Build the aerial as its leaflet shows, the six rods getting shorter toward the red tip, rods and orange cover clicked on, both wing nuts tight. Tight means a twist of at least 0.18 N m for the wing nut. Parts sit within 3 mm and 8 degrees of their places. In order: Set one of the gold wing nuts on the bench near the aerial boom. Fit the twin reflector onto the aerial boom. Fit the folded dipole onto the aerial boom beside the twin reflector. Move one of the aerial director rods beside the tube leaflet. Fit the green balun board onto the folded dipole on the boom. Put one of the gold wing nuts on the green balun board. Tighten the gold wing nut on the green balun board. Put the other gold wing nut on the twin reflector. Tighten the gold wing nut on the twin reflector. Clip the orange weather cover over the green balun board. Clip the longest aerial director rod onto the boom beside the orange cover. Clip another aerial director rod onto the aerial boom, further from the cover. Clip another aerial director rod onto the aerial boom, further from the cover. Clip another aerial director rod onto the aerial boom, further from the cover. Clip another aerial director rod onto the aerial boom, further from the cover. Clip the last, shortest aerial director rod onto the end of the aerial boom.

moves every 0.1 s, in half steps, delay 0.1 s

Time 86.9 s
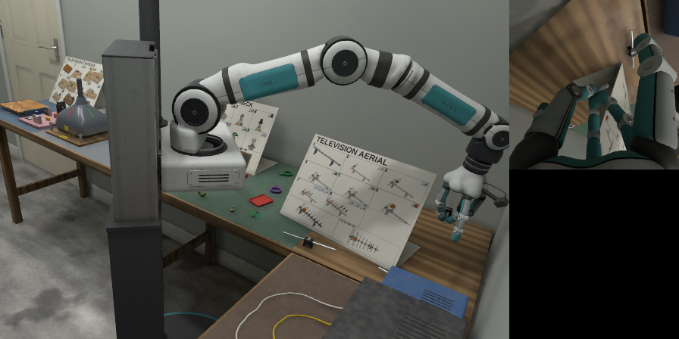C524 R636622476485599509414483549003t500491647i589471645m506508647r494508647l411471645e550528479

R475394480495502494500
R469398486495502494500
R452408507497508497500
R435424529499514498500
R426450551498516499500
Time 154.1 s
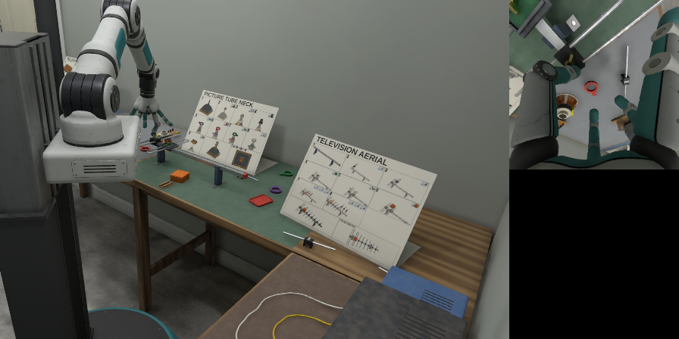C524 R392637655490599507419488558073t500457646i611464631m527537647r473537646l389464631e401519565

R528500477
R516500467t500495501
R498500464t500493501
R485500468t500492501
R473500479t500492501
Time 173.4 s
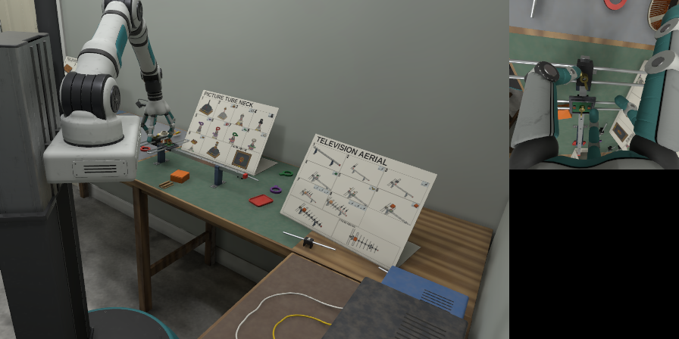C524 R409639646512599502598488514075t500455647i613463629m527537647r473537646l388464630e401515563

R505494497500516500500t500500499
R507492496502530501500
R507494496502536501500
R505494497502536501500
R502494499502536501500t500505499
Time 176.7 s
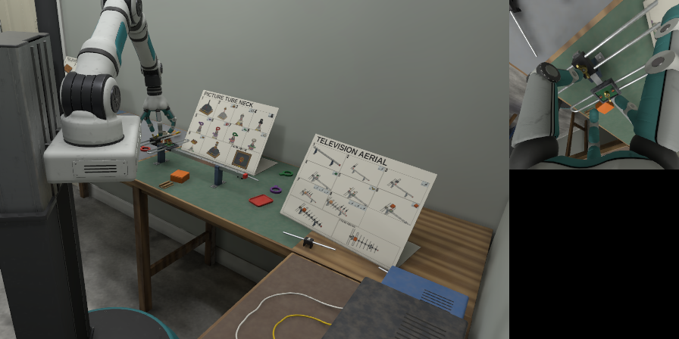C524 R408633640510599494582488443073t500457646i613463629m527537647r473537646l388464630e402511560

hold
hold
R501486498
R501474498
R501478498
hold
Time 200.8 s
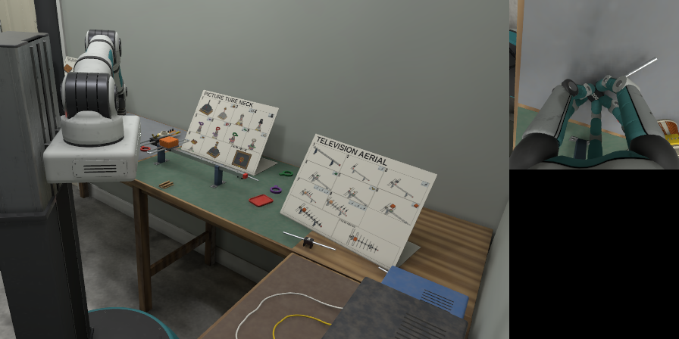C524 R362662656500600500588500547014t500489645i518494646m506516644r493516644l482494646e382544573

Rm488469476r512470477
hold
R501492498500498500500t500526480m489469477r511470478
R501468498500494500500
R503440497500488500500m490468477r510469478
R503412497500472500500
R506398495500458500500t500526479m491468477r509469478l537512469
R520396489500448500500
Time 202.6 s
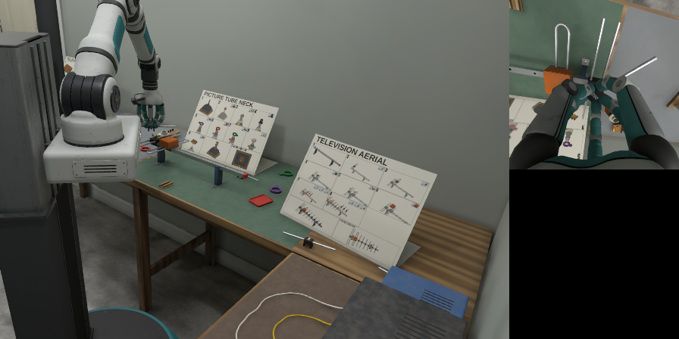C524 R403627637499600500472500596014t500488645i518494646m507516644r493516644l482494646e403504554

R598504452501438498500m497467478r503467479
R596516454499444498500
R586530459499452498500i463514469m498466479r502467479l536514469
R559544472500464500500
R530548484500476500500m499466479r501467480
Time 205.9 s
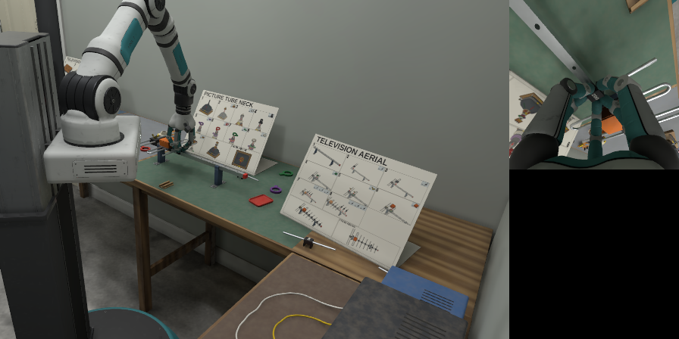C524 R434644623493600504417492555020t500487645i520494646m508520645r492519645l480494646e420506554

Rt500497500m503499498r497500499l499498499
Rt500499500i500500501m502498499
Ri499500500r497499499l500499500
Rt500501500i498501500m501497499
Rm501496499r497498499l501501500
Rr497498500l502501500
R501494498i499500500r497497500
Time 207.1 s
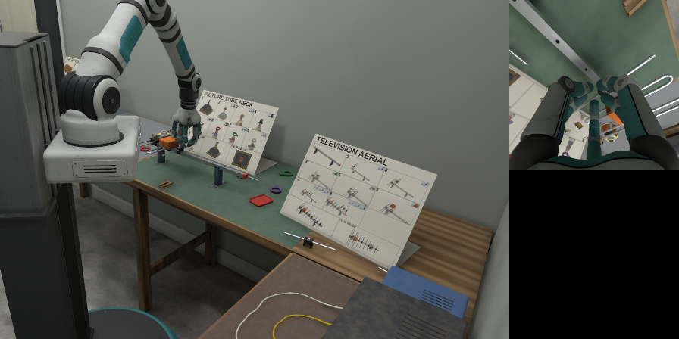C524 R442638621496600504427494569021t500484645i519494646m511516644r488517644l481493646e421503550

R582510485491566495500t500494501i502499501m502502502r498502502l498500501
R576510483495568496500t500493501i505498501m504504502r497504501l495499500
R574510483497568497500r498503501
R574508485499568498500i504499500r498502500
R574510485500568500500
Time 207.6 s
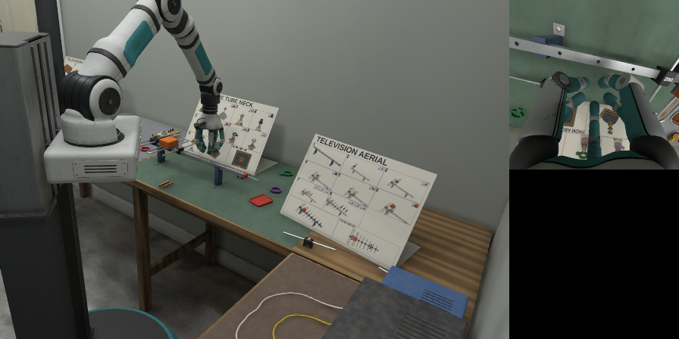C524 R467642617500600500490500600035t500475647i524492647m515521647r485521647l476492646e433509551

R574508483500568500500
R577510481501568498500
R582512483501568498500
R585516482500564500500
R569520485500548500500
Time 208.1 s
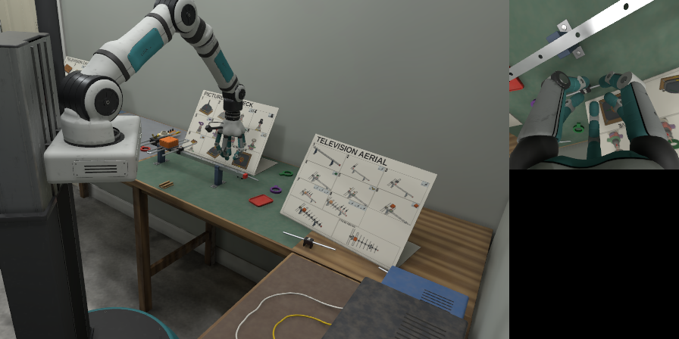C524 R487645613499600500547500588036t500474647i525492647m515521647r485521646l476492646e442514550

R547524489501530498500
R523516494501514498500
R506506495
hold
hold
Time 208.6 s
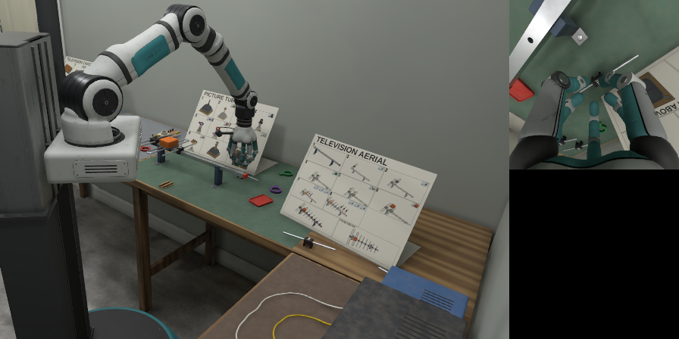C524 R496650611500600500564500577036t500474647i525492647m515521647r485521646l476492646e449520550

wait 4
R496496499
hold
R499498498
hold
R500500500
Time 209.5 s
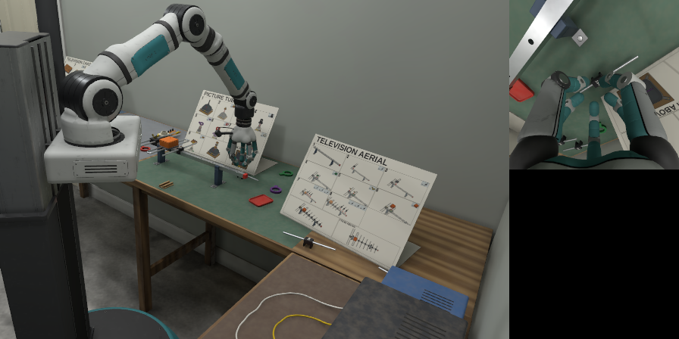C524 R496650611500600500564500577036t500474647i525492647m515521647r485521646l476492646e449520550

R500514506
R499530510
R500540506
R499542502
R498536499
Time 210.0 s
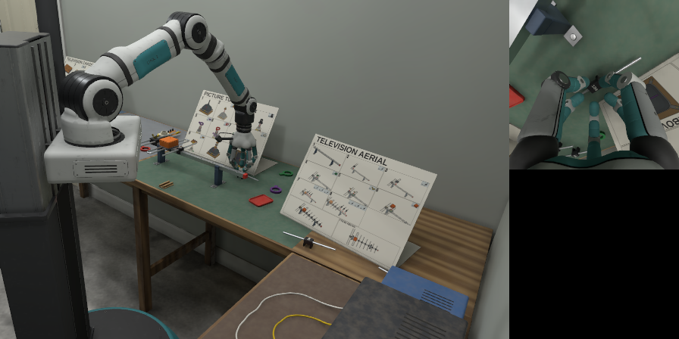C524 R496658613500600500564501577036t500474647i525492647m515521647r485521646l476492646e451527553

R498526499
R499512498
hold
hold
R499498498t500502500i498501500m499498500r500499500l501500500
Rt500505500i495502500m497495500r502497500l504501500
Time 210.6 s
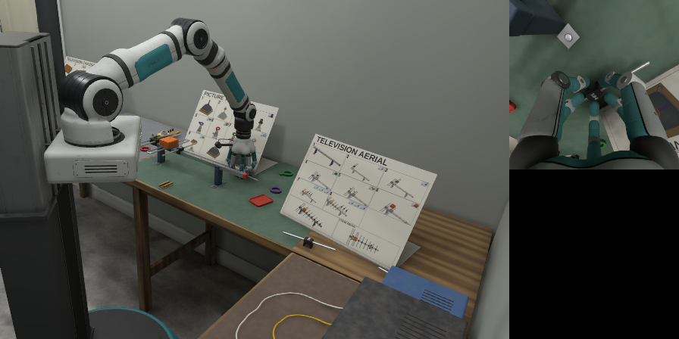C524 R496662613500600500564500577036t500474647i525492647m515521647r485521646l476492646e451529554

Rt500505500
Rt500505500i495502500m496495500r503497500l504502500
Rt500505500i495502500m500500499r503497500l505502500
Rt500505500i495502500m500500499r503496500l500501500
Rt500505500i494502499r499500500l500500499
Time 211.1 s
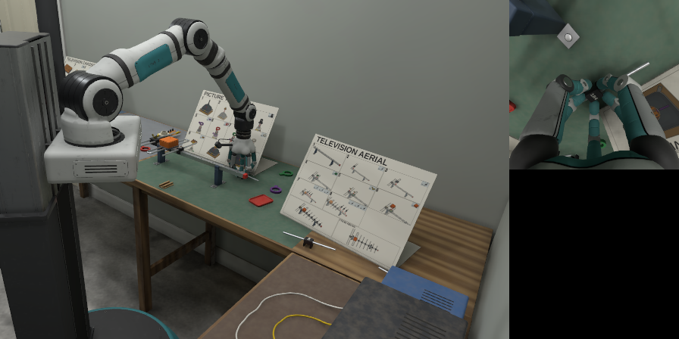C524 R496662613500600500564500577026t500482647i519493647m513518648r487518647l479493647e451529554

Rt500505500i498501499r499500500
Rt500505500
Rt500505500
Rt500501499i498501499m499498499r501498499
Rt500511493i483506490m490486491r510486491l516506492
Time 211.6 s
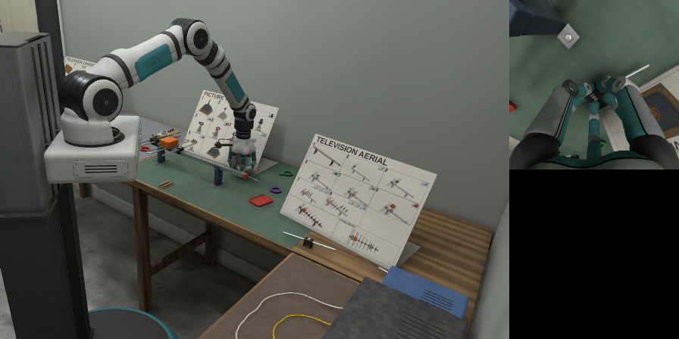C524 R496662613500600500564500577023t500488647i518494647m513519647r486519647l478492647e451530554

Rt500520485i470510479m482474480r519474480l529510481
Rt500527479i463512468m478468470r523468470l537513470
Rt500526480i465511470m479469472r519470473l537513471
Rm481469473r514470476
Ri466511471r512470477l536511472
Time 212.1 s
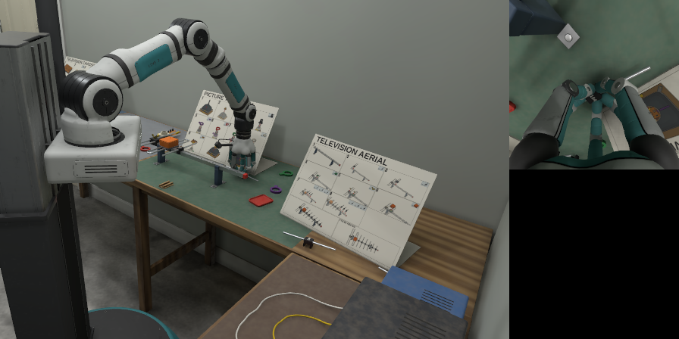C524 R496662613500600500564500577016t500489645i515495645m510517645r494517644l479493646e451530554

Rm482468473r511470477
Rt500521485i471509478m489473481r507474483l531510478
R499492498500498500500t500518488i474508482m492476485r504477487l527509482
R499472498500494500500r503476487
R494450498500486500500t500519487m493475485l528509482
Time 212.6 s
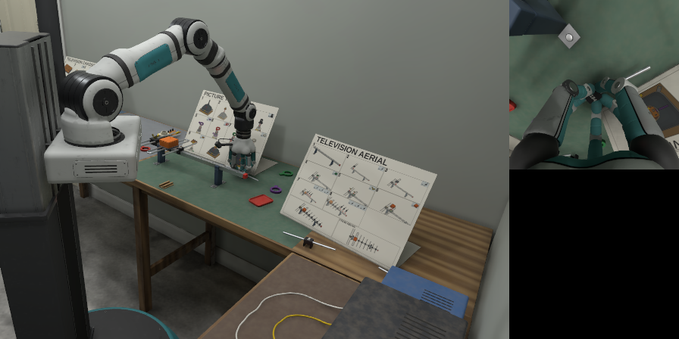C524 R496661613500600500563501578015t500489646i515495646m508517645r493516644l479493646e451529553

R475434501500466500500
R454430501500446500500
R439442500500438500500t500521485i472510479m493474483r503474485l530511479
R433460501500436500500t500524483i469511476m491471480r505472483l533512476
R431472500500434500500t500526480i466512472m489468476r507469479l536513471
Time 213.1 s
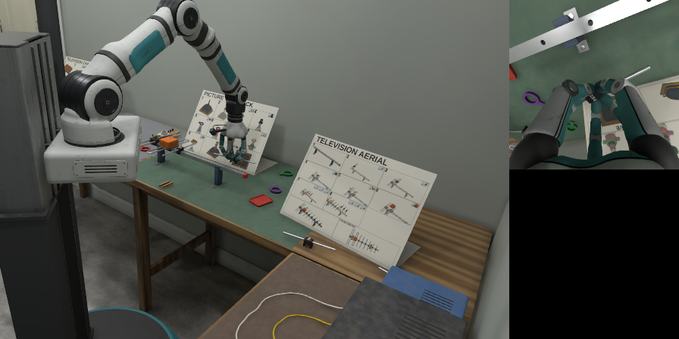C524 R484645614500600500518500598015t500489646i515495646m508517645r493516644l479493646e442514550

R433478501500434500500t500527479i465512470m489467475r507468478l537513470
R432480503500436500500
R430480502499436502500r506468478l537514469
R429480499499436502500
R427482501500436500500m491467476r505467478
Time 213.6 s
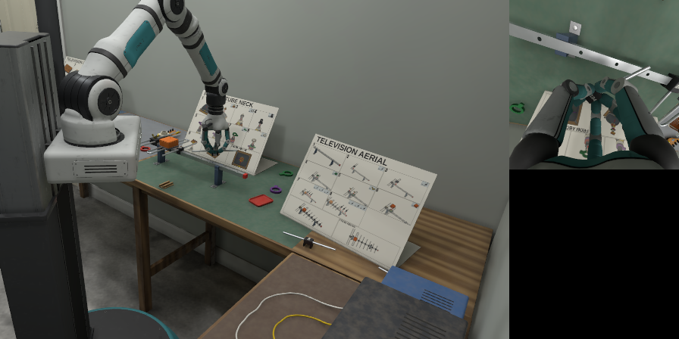C524 R465639615500600500456500590015t500489646i515495645m508516645r493516644l479493646e432506549

R420482501500436500500l536514470
R418484500500438500500
R433494501500454500500i465513470m492467476r503467479
R452506500499472502500
R475508499499486502500t500525481i468512473m495468479r500468482l534513473
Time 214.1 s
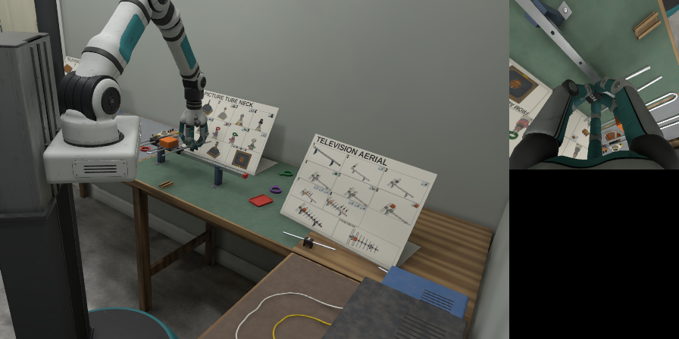C524 R447637615500600500421500561015t500489646i515495645m508516645r493516644l479493646e423501548

R492504498t500520487i474510481m500473486r496475489l528511481
Rt500520486l528511480
Rt500522484m500473486l529512479
Rr497475488
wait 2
R497502495500494500500
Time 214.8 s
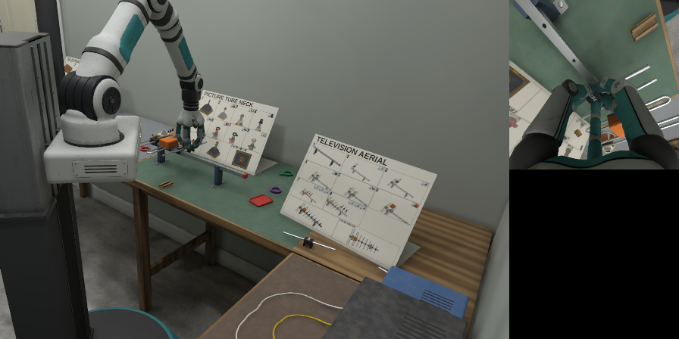C524 R445639615500600500418500558016t500489646i515494646m509516645r492516645l479493646e422502549

R495508494500488500500
R497512495500490500500
R497514495
R499516498502498501500
R499516498
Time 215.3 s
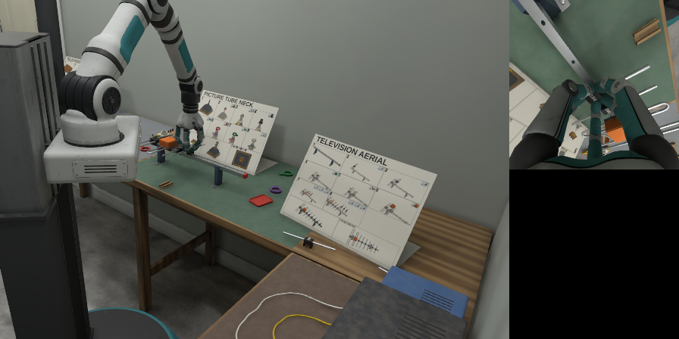C524 R444641615500600499415500552016t500489646i515494646m509516645r492516645l479493646e422503550

R499514498t500524482i472511478m499471484r497473487l531511477
R499512498t500522484i473511480m500473486r497475489l530511479
R499512498
R499516498t500525482i470512477m498470483r498472486l533512476
R499516498498500499500t500527479i467513473m496467480r500469483l535513472
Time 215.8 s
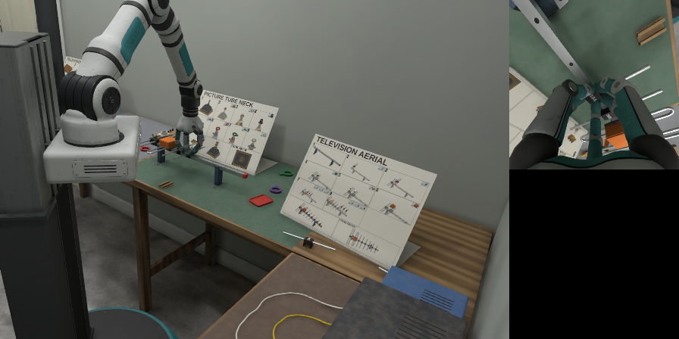C524 R444644615500600500415499552015t500489646i515495646m509516645r493516645l479493646e423505551

Rt500526480i465512470m481470472r517471473l536512472
hold
Rm482470473r517471474
Rt500520486i472509479m486476481r512477482l528509481
R499506498t500507496i489503494m495491495r504491495l511503495
R499498498t500499500i500500501m501500500r499500500l500500501
R499496498i501500500m501500500
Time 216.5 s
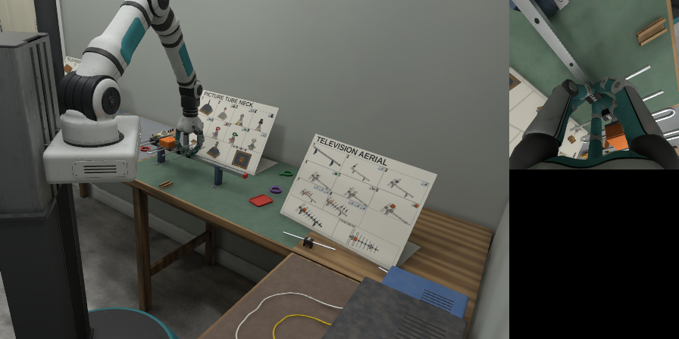C524 R444645615500600500415500552016t500488645i515494646m508517645r494517644l479493646e423505551

Rt500499500m501500500r499500500l499500500
Ri500500499m501500499r500500499
Rt500498499i502500499m502501499r498502499l498500499
Rt500492499i505499499m505503500r495504500l495499499
Rt500489500i506499500m507504501r492504502l494499500
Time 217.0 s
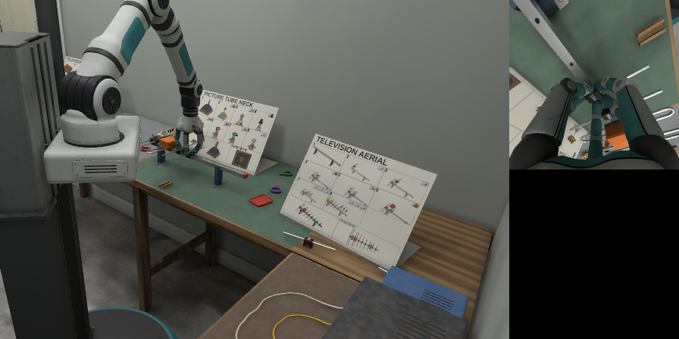C524 R444644615500600499414500552022t500486645i518493646m509519645r492519644l477492646e423505551

R499498498t500492501i505499501m506503502l494499501
Ri502500501m503501501r496500502l497500501
Rt500500501m500499501l500500501
Rm499498500r500498500l502501500
Rm499497500r501497500
Rm499497500
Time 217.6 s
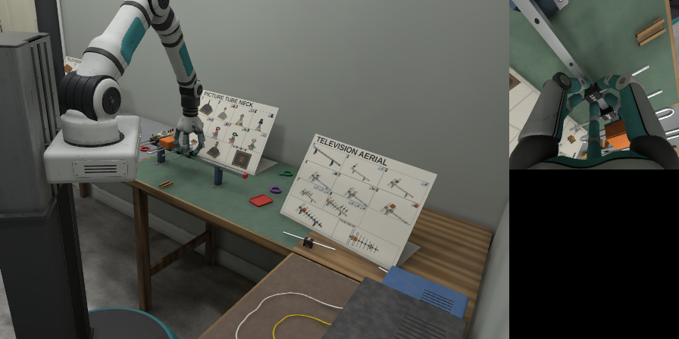C524 R444644615500600499415500552033t500477647i522493646m515521646r485520646l472491647e423505551

R499494498l501500500
R502474494
R511458485500504500500
R536466459500510500500l501500500
R558486434500516500500t500497500i502499500m501502500r499502500l499500500
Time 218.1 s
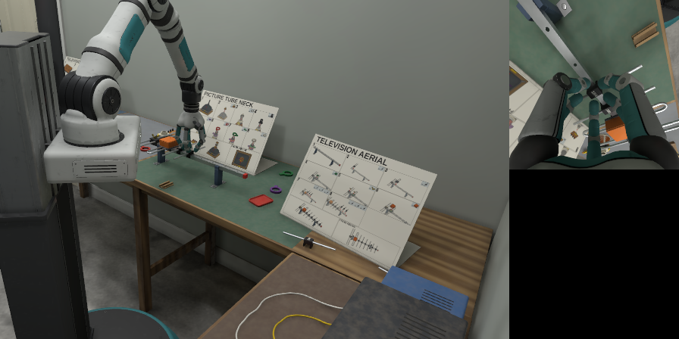C524 R446639612500600500416500554031t500477647i522493646m514519646r486519646l473491647e423501548

R567500422500522500500
R570504421500524500500l501500500
R570504421500526500500
R570504421501528498500l502501500
R570504421499528498500
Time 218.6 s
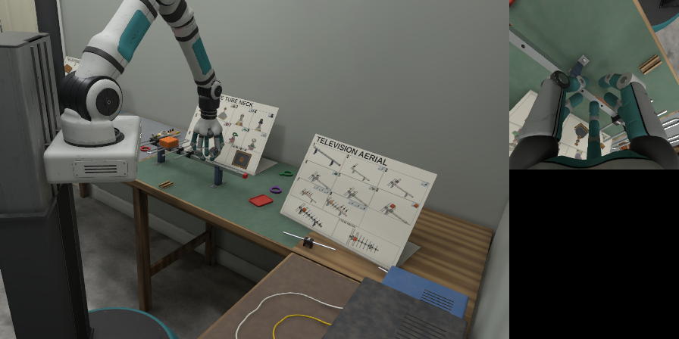C524 R468639589499600501432499573035t500474647i524492646m515521646r485521646l474491647e433496536

R567502422498530499500
R567502422500532500500l501500500
R570504421501532498500
R570504421499532498500
R568504420498534499500
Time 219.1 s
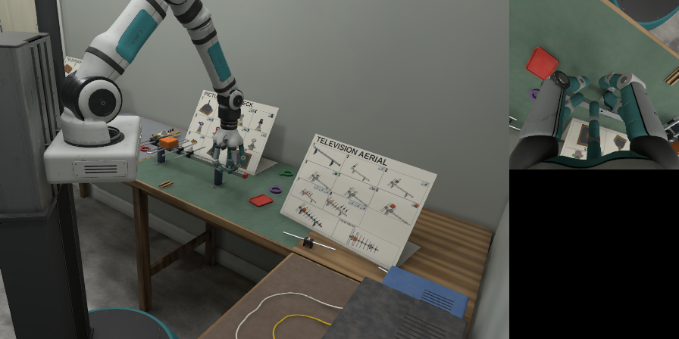C524 R485641569500600501454499589035t500474647i524492646m515521646r485521646l475492647e441495528

R567504422498534499500
R569504423498534499500
R570504421498534499500
R568504420501534498500
R567504422501534498500
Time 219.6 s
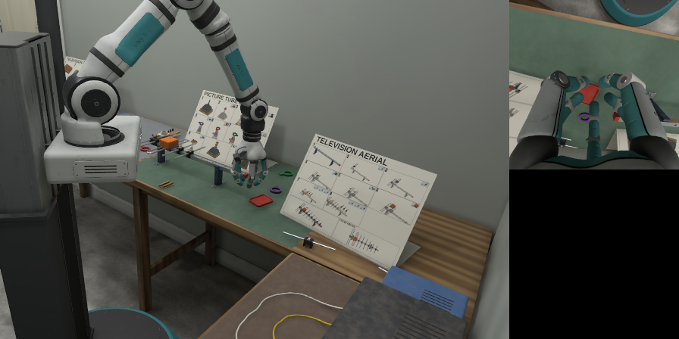C524 R507642546499600500489500599036t500474647i524492646m515521646r485521646l475492647e454498516

R568504420498534499500
R570504421498532499500
R569504423499530498500
R569502423499530498500
R568502420500528500500
